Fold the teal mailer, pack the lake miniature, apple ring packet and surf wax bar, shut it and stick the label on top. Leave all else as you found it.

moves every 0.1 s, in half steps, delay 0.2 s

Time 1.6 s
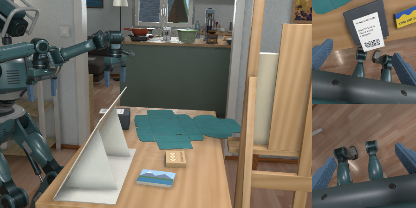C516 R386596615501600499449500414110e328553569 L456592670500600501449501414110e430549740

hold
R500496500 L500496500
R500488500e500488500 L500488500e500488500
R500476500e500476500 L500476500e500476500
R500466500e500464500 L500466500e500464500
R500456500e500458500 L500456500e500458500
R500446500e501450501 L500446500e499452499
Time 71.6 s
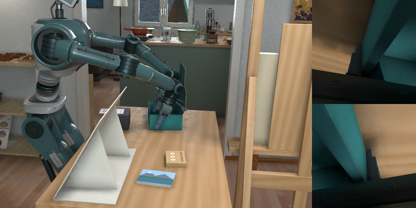C516 R506639655463593497507500400009e476560610 L501639713459591499505501400010e470555753

L496540496
L494540497
hold
hold
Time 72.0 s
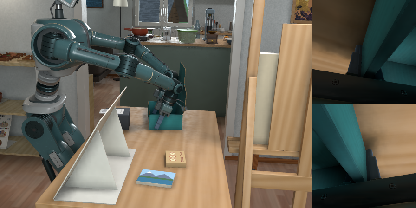C516 R506639655463593497507500400009e476560611 L502641713462593499505501400010e470556753

hold
hold
R489512500 L490518496
R486508503 L487504499
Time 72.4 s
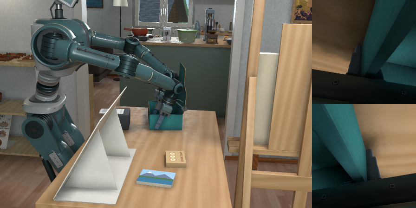C516 R506639655463593497507500400009e476560611 L502641713463593499505501400009e470556753

R474508516 L475502512e497494511
R458508532 L460502528e491490530
R450508544 L452504540e486496544
R450510547 L452504542e482498549
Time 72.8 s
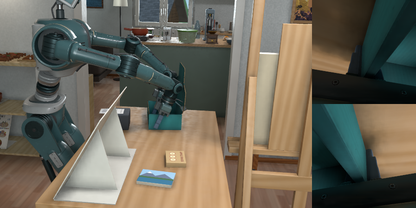C516 R503639657462592497507500400009e476559610 L499641715462593499505500400009e469554757

R450510547 L452504542e480498547
R452510545 L453504541e480496542
R450510547 L452506542e480496539
R453508544499500510519 L456504538499500510519
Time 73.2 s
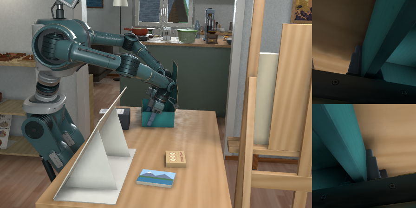C516 R495639666461592497507500400009e476559612 L491641724462592498505500400009e464552769

R468504531 L470500526
R483500512500498508500 L485498513
L494498503
R494502500
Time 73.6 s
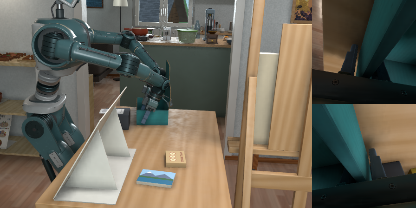C516 R489638672460592497506500400029e476559614 L485640729460592498505500400028e461550774

hold
hold
hold
hold
R497500500 L500496500
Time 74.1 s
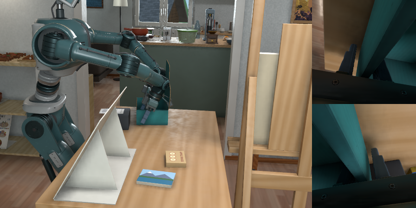C516 R489638672459591497507500400028e476559614 L485640730458591498505500400028e461550774

R497488500e502482507 L500484500e501482499
R497470500e502464507 L500468500e501466499
R500458500e500456506 L501458499e503456497
R500464500e500464503 L500464500e501464499
R500480500e500480503 L500480500e501478499
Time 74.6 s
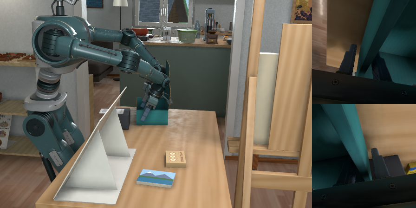C516 R489633672458591497507500400028e476553615 L485634730458591498505500400028e461544774

Le500492500
hold
hold
hold
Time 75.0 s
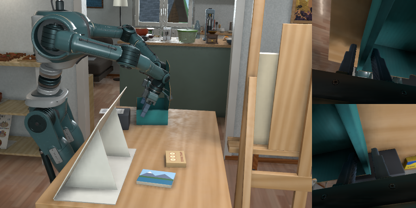C516 R489630672458591497507500400028e476551615 L485631730458591498505500400028e461541774

R500462500501502484500 L500466500502500486500
R503426497501506470540 L500434503501500473532
R502422486501514467540 L500422517498502468500
R503446473498522476540 L501436534494504472500
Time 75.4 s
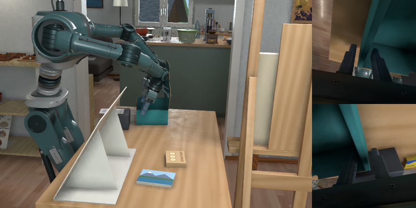C516 R489623672467595498505500400029e477544610 L485625730467594498505500400032e459536778

R506470462495530485540 L504452556487506476500
R509482453495536487540 L506460575481506479500
R507488449495538490540 L505466585478508482500e409492570
R508488447495538490540 L505468585478508482500e412498558
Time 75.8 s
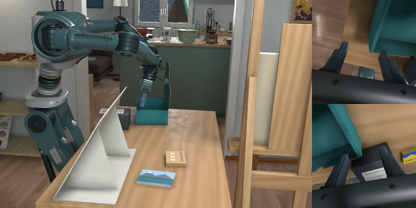C516 R490615665481598501485498401065e475535598 L486614740484598491501490400060e444530793

R508488447495538490536 L505468585480508481500
R507488449495538490500 L504470578481508482500
R508488447495538490500 L503482549488506489500
R510488449495536490500 L502492518
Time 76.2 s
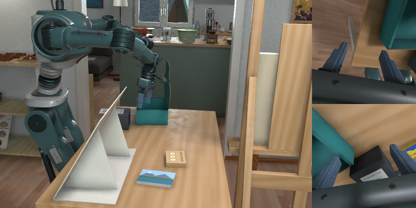C516 R491612654489599502458497409101e472531587 L486607757496597476493476403060e426530804

R510490446496538493500
R510490446496538493500
R510492446496538493500e476486464
R510494443497538494500e475486465
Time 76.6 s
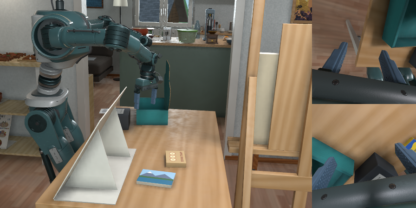C516 R494609643496600502435498424110e467528578 L487606760498597474491474404060e423530805

R510494440497538497500
R511494439497538497500
R512498437497540497500
R512500437499540499500 L500502500
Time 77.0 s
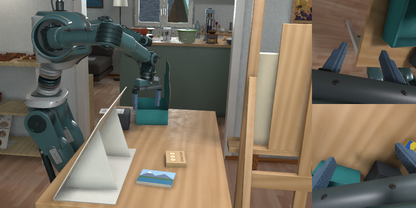C516 R496608631499600500417500445110e461526570 L487606760498597475491474404060e423531805

R514500436500540500500
R512500435500540500500
R512500437497538500500
R512500435497538500500
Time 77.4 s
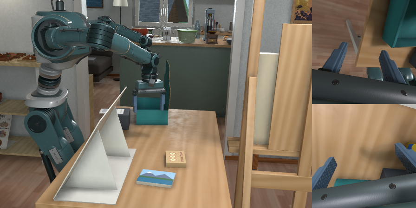C516 R498608617500600501404500471110e454526563 L487606760498597475491474404060e423531805

R514500436500538500500
R512500435500540500500e474500478
R512500435500540500500e474496481
R514500436499540499500 Le501492499
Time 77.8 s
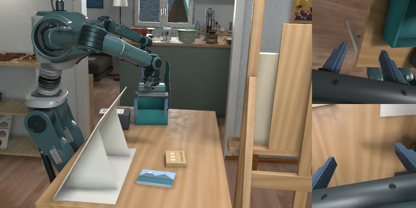C516 R501608604500600500400500499110e448527557 L487606760498597475491474404060e423531805

R512502437499540499500
R511500439500540500500
R508504439499540501500
R510502440499538501500
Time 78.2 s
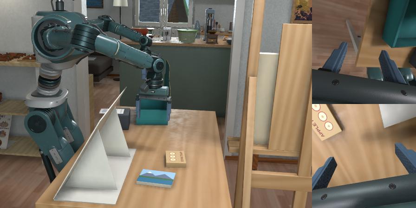C516 R503608591500600500404500528110e444527554 L487606760498597475491475404060e424530805

R508502442500538500500
R507502443499540499500
R506502445499540499500
R506502447500540500500
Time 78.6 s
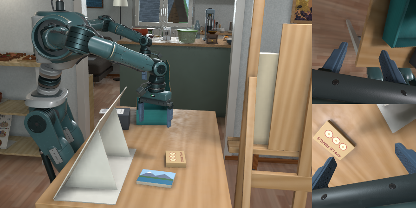C516 R505609580500600500414499551110e441528552 L487606760498597475491474404060e424530805

R503504450500538500500
R503504450499538499500
R503506450499540499500
R503504450500540500500
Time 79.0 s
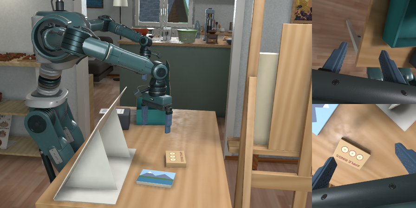C516 R506609568500600500434500575110e437529550 L487606760498597475491474404060e424530805

R501504452499538501500
R503504450499538501500
R503506450500540500500
R503506450499540499500
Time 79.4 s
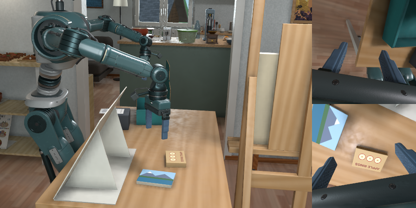C516 R507610557500600500459500591110e436531549 L487606760498597475491474404060e424530805

R501504452499540499500
R503504450499538499500e506498503
R501504449500540500500
R503504450500540500500
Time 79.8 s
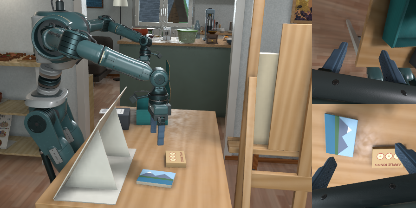C516 R507611547500600500486500599110e436531549 L487606760498597475491475404060e424530805

R503510453500536500500
R503520459499532499500
R503538465497524500500
R501556470499516501500
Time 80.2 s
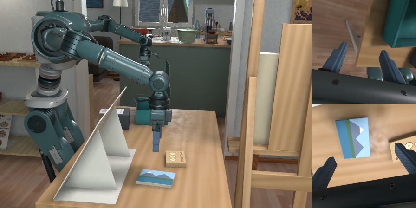C516 R508614537500600500513500599110e438533550 L487606760498597475491475404060e424530805

R499574477
R500578483
R500552492
R500518497
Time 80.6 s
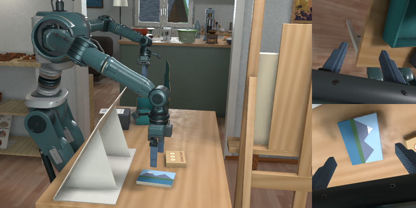C516 R508628532499600500520500598110e444540554 L487606760498597475491475404060e424530805

hold
hold
hold
hold
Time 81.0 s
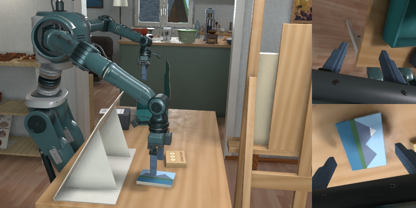C516 R508630532500600500520500598110e444542554 L487606760498597475491475404060e424530805

hold
R499498499 L497500500
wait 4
Re506494503
hold
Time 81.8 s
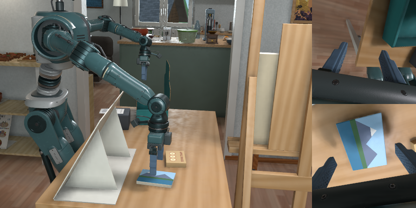C516 R508630532500600500520500598110e444541554 L486606760497597475491475404060e423530805

Re511488505
L500500500
hold
hold
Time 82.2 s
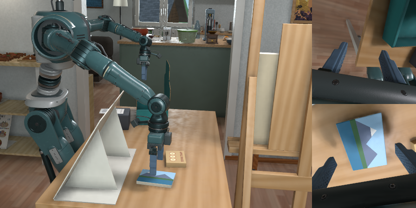C516 R507630532499600500520500598110e446539555 L486606760498597475491475404060e423530805

hold
R503528500
R503552500500500500492
R501558501
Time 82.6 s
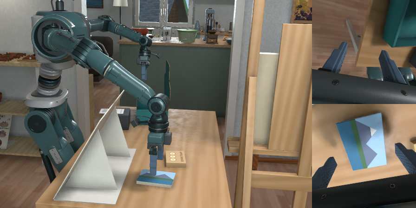C516 R508631532500600500520500598110e447541556 L486606760498597475491474404060e423530805

R500544500
R499526501
hold
hold
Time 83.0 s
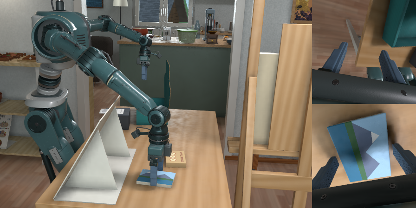C516 R508641532499600500520500598102e449548559 L486606760498597475491475404060e423530805

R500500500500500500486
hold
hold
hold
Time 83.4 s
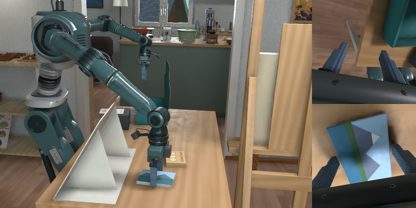C516 R508641532500600500520500598095e449548559 L486606760498597475491474404060e423530805

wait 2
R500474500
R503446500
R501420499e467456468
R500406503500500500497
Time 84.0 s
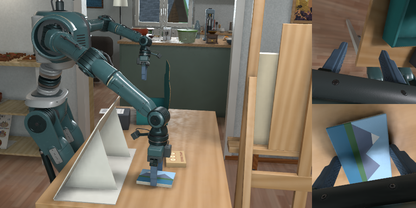C516 R508638532500600500520500598090e448544557 L486606760497597475491475404060e423530805

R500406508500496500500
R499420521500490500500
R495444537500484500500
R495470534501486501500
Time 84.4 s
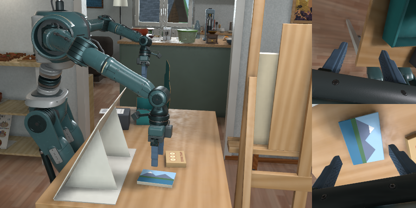C516 R508619533500600500518500598087e440535551 L486606760498597475491474404060e423530805

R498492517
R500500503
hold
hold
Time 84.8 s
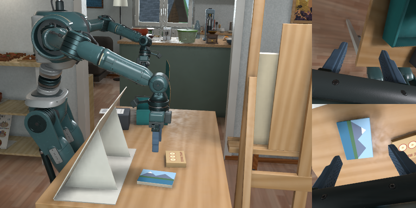C516 R507613538500600500510500599087e438532550 L486606760497597475491474404060e423530805

R501526493500504500523
R504552484500506500500
R505566480500508500500
R505564480499510499500
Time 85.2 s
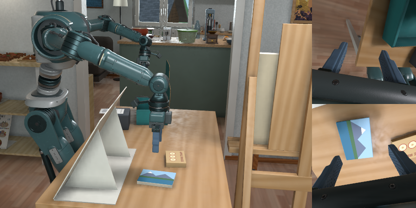C516 R507615538500600500511500599087e439533550 L486606760498597475491474404060e423530805

R504564479499510499500
R504558482500508500500
R503538489
hold
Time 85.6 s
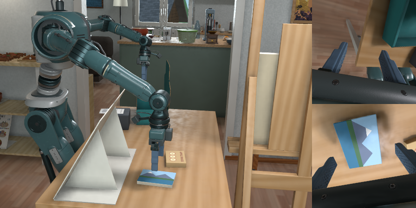C516 R508630533500600500519500598110e446543556 L486606760498597475491475404060e423530805

hold
hold
R500520500
R500538500500500500492
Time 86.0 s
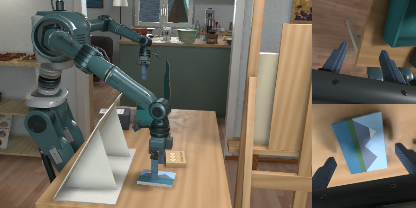C516 R509634532500600500520500598110e447544557 L486606760498597475491474404060e423530805

R499544501
R500534500
R499520499
hold
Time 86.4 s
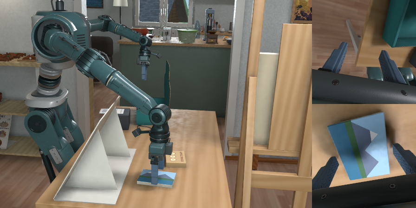C516 R509641532499600500520500598102e449550560 L486606760497597475491475404060e423530805

hold
R500500500499500499484
hold
hold
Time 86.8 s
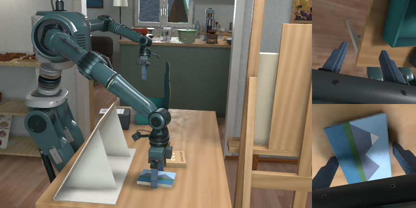C516 R509642532500600500520500598101e449551560 L486606760498597475491474404060e423530805

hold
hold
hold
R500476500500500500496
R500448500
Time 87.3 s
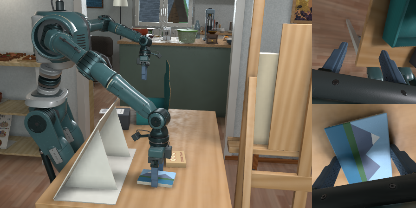C516 R509642532500600500519500598090e449550560 L486606760497597475491475404060e423530805

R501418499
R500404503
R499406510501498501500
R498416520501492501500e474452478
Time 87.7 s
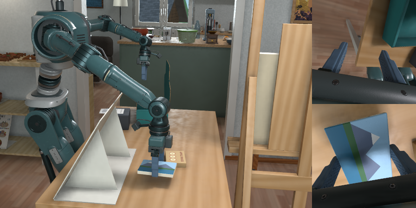C516 R509627532500600499519501598090e444541554 L486606760497597475491474404060e423530805

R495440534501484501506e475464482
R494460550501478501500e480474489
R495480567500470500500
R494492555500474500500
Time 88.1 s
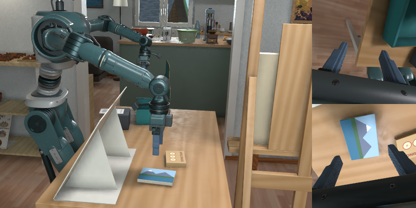C516 R508614539500600500509500600086e438532550 L486606760498597475491474404060e423530805

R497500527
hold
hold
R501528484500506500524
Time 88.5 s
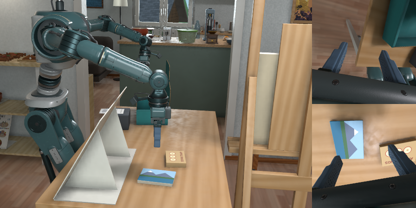C516 R507613546500600500498500600086e437531549 L486606760497597475491475404060e423530805

R502556472500514500500
R502574463500518500500
R505572463500518500500
R505570463500518500500
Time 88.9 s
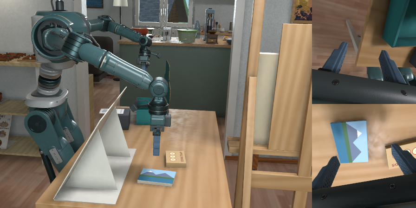C516 R507622542500600500506500600107e440535551 L486606760497597475491475404060e423530805

R502566466500516500500
R501542479499510499500
hold
R501500499
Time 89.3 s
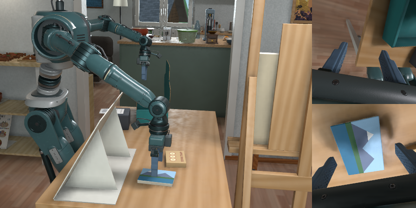C516 R508635535499600500517500599110e446544556 L486606760497597475491475404060e423530805

hold
hold
R503516497500502500500
R504530493500504500492
R503538494
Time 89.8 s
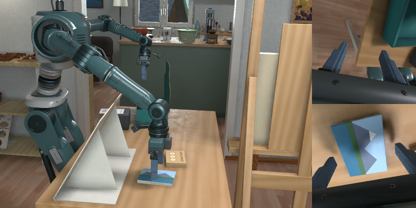C516 R508635535500600500517500599110e446544556 L486606760498597475491475404060e423530805

R503532497
R501520501
R500508500
hold
